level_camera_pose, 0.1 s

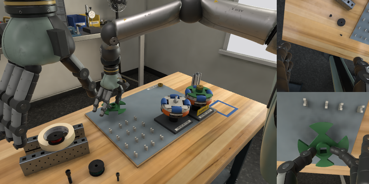R -107 438 685, -1 100 0, -63 -1 -77, 26, tips 0 -22 145, 23 87 141, 0 22 146, -23 86 142. L -136 176 261, 0 100 0, 58 0 81, 126, tips 0 76 145, 23 -74 147, 0 -74 147, -23 -74 147. Base. Camera 513, 0 49 87, 100 0 0
R473609421499600500437499423026t500500500i500500500m500500500r500500500 L466544315500600500558500581126t500500500i500500500m500500500r500500500 B500500500

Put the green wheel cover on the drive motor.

R483601420500600500434500424012t500512496i500501499m500481493r500497501
